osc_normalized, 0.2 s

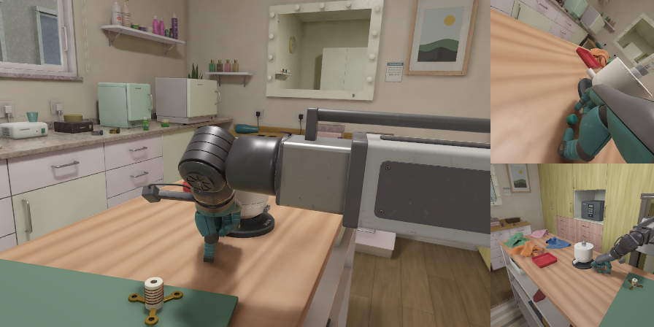R 639 -54 -2, -2 -7 -100, 42 -91 5, 18, tips 17 23 104, 16 77 105, 6 35 84, -8 30 72, -18 31 65. Base. Camera 368 434 284, 39 -90 -22, -92 -40 3

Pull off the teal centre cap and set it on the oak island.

[0.003, -0.002, 0.109, 0.000, 0.000, 0.000, 0.65, -0.002, 0.007, -0.006, 0.005, -0.013, -0.004, 0.000, 0.000, 0.000, -0.006, 0.005, 0.013, -0.002, 0.003, 0.012, 0.000, 0.000, 0.000]
